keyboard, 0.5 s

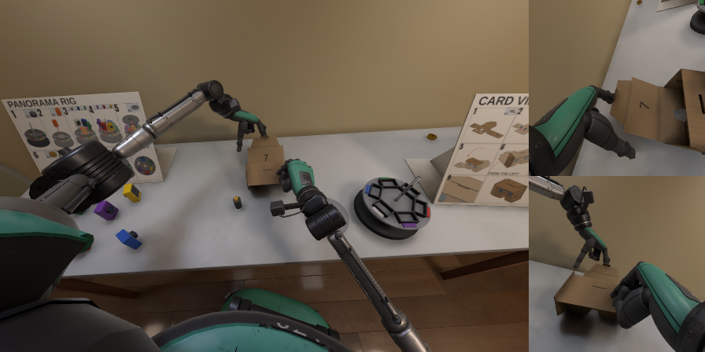R 33 421 349, -41 71 57, 13 -57 81, 0, tips 21 44 80, 17 49 125, 6 43 75, -10 40 66, -22 39 60. L -59 425 503, 5 97 -23, -79 -10 -61, 96, tips 15 10 124, 23 -102 126, 6 -103 125, -10 -40 66, -22 -39 59. Base. Camera 508, -3 78 63, 100 4 0

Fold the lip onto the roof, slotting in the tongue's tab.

R> a1 r1 w24 index -1 1 1 L> d2 r23 s52 index 1 -1 -1
